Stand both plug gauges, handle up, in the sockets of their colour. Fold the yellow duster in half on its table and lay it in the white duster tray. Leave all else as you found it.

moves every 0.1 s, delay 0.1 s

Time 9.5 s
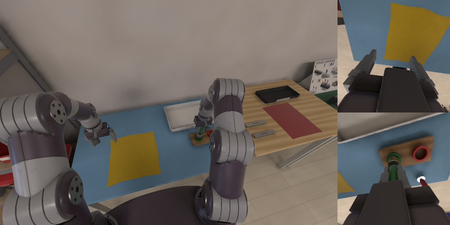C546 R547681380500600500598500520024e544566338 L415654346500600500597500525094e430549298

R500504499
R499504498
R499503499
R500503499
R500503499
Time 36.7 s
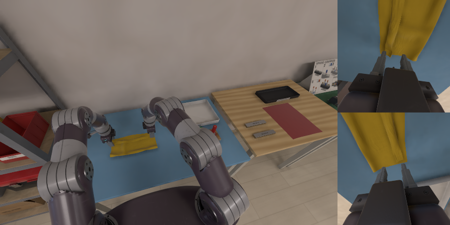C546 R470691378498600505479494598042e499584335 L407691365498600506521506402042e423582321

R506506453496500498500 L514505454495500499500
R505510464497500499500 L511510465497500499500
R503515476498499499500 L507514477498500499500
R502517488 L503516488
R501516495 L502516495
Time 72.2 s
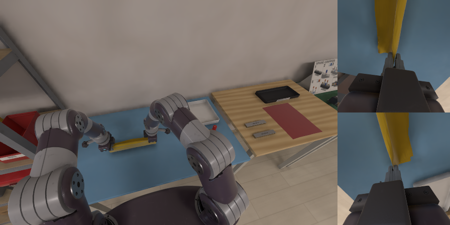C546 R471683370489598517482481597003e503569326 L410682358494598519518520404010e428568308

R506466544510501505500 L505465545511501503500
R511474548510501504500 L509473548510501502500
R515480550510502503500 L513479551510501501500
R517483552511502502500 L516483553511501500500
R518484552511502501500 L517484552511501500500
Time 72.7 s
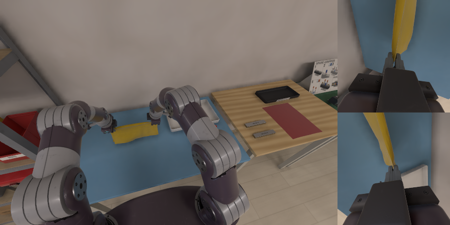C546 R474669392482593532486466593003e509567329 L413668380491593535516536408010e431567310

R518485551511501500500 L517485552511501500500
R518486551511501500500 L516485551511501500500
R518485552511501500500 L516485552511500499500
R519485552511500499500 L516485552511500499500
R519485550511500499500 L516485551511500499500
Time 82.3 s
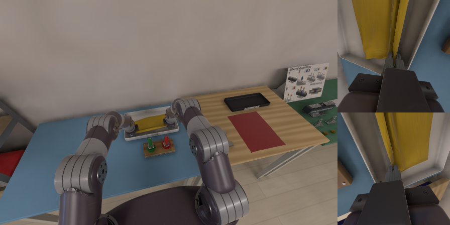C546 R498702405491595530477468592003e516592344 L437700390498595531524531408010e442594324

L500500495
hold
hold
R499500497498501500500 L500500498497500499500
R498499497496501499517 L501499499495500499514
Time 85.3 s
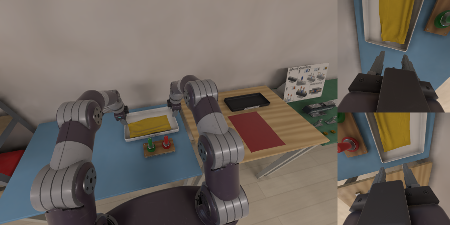C546 R505661403494598519477480595050e523565335 L430658387499598521524521405050e438568315

hold
hold
hold
hold
hold
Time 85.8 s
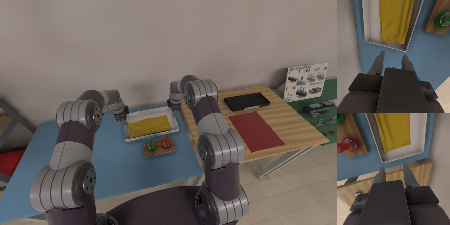C546 R505661403494598519477480595050e523565335 L430658387499598521524521405050e438568315

done
